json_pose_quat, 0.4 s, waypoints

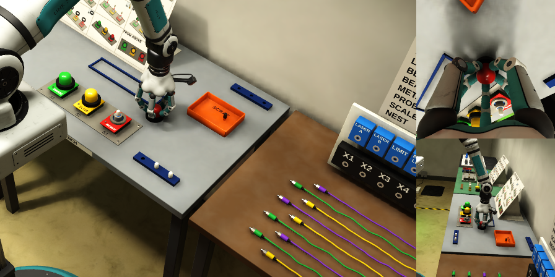R 594 15 36, -1 0 -100, -98 18 1, 33, tips 0 -23 147, 23 -7 146, 15 21 147, -14 20 146, -23 -7 147. Base. Camera -356 -773 1214, 59 36 -72, 63 -77 13
{"arm": {"position": [0.594, 0.015, 0.036], "rotation": [0.003, 0.638, -0.770, -0.001], "gripper": 0.033, "thumb": [0.000, -0.023, 0.147], "index": [0.023, -0.007, 0.146], "middle": [0.015, 0.021, 0.147], "ring": [-0.014, 0.020, 0.146], "little": [-0.023, -0.007, 0.147]}, "base": [0.000, 0.000, 0.000]}

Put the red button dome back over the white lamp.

{"arm": {"position": [0.590, 0.017, 0.098], "rotation": [0.003, 0.632, -0.775, -0.002], "gripper": 0.018, "thumb": [0.000, -0.013, 0.142], "index": [0.012, -0.004, 0.141], "middle": [0.006, 0.007, 0.140], "ring": [-0.006, 0.008, 0.140], "little": [-0.008, -0.003, 0.140]}}
